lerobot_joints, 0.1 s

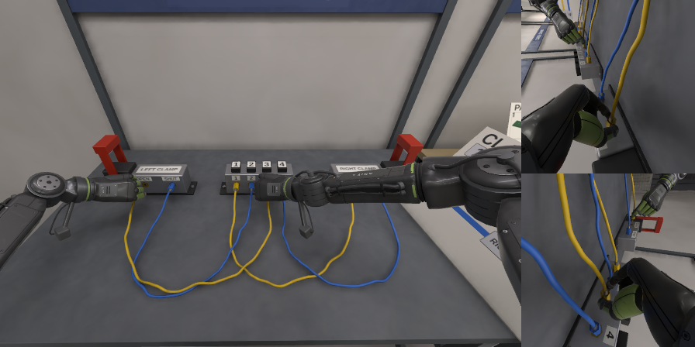R joints 97 23 -124 85 19 -11 24, 636 -20 55, 77 0 -64, 0 100 -1, 3, tips 16 34 124, 17 59 126, 7 45 62, -10 43 56, -22 42 51. L joints 45 52 -31 67 104 -57 -120, 631 379 56, 76 0 -64, -1 100 0, 4, tips 16 -33 124, 16 -59 125, 7 -45 63, -10 -43 56, -22 -42 51. Torso joints 369. Base. Head 0 37. Camera 111 2 532, 79 0 -61, 0 -100 0
{"right_j1.pos": 97.4, "right_j2.pos": 23.4, "right_j3.pos": -123.6, "right_j4.pos": 85.3, "right_j5.pos": 18.7, "right_j6.pos": -11.0, "right_j7.pos": 24.2, "right_grip.pos": 3, "right_thumb_x.pos": 16.2, "right_thumb_y.pos": 33.9, "right_thumb_z.pos": 124.2, "right_index_x.pos": 16.8, "right_index_y.pos": 59.2, "right_index_z.pos": 125.6, "right_middle_x.pos": 6.7, "right_middle_y.pos": 44.8, "right_middle_z.pos": 62.3, "right_ring_x.pos": -10.3, "right_ring_y.pos": 43.3, "right_ring_z.pos": 55.6, "right_little_x.pos": -22.0, "right_little_y.pos": 41.9, "right_little_z.pos": 50.6, "left_j1.pos": 44.6, "left_j2.pos": 51.6, "left_j3.pos": -31.3, "left_j4.pos": 66.9, "left_j5.pos": 104.3, "left_j6.pos": -56.8, "left_j7.pos": -120.0, "left_grip.pos": 4, "left_thumb_x.pos": 16.1, "left_thumb_y.pos": -33.1, "left_thumb_z.pos": 124.2, "left_index_x.pos": 15.7, "left_index_y.pos": -58.6, "left_index_z.pos": 125.3, "left_middle_x.pos": 7.0, "left_middle_y.pos": -44.7, "left_middle_z.pos": 62.6, "left_ring_x.pos": -10.1, "left_ring_y.pos": -43.1, "left_ring_z.pos": 55.9, "left_little_x.pos": -21.7, "left_little_y.pos": -42.0, "left_little_z.pos": 51.0, "t1.pos": 369.4, "forward.pos": 0.0, "left.pos": 0.0, "turn_left.pos": 0.0, "pan.pos": -0.1, "tilt.pos": 37.3}

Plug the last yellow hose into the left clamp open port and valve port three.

{"right_j1.pos": 96.6, "right_j2.pos": 22.9, "right_j3.pos": -123.3, "right_j4.pos": 83.7, "right_j5.pos": 18.4, "right_j6.pos": -10.2, "right_j7.pos": 24.0, "right_grip.pos": 0, "right_thumb_x.pos": 17.3, "right_thumb_y.pos": 49.4, "right_thumb_z.pos": 118.6, "right_index_x.pos": 18.6, "right_index_y.pos": 45.2, "right_index_z.pos": 120.5, "right_middle_x.pos": 6.6, "right_middle_y.pos": 44.4, "right_middle_z.pos": 62.7, "right_ring_x.pos": -10.2, "right_ring_y.pos": 42.8, "right_ring_z.pos": 56.0, "right_little_x.pos": -21.5, "right_little_y.pos": 41.2, "right_little_z.pos": 50.8, "left_j1.pos": 45.2, "left_j2.pos": 50.7, "left_j3.pos": -31.4, "left_j4.pos": 65.4, "left_j5.pos": 104.0, "left_j6.pos": -56.9, "left_j7.pos": -121.0, "left_grip.pos": 0, "left_thumb_x.pos": 17.5, "left_thumb_y.pos": -48.1, "left_thumb_z.pos": 119.2, "left_index_x.pos": 18.0, "left_index_y.pos": -45.0, "left_index_z.pos": 120.3, "left_middle_x.pos": 6.9, "left_middle_y.pos": -44.2, "left_middle_z.pos": 62.8, "left_ring_x.pos": -10.1, "left_ring_y.pos": -43.1, "left_ring_z.pos": 55.7, "left_little_x.pos": -21.3, "left_little_y.pos": -42.0, "left_little_z.pos": 51.3, "t1.pos": 369.5, "forward.pos": -0.1, "left.pos": 0.0, "turn_left.pos": 0.0, "pan.pos": -0.1, "tilt.pos": 37.3}
